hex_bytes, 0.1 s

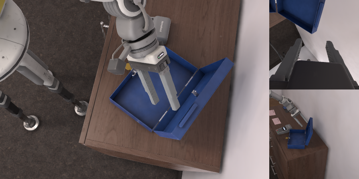R 65 613 144, 35 71 -61, 68 -64 -36, 50. Camera 902, 0 96 27, 100 0 0

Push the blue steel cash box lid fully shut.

87E8098647FD838852600
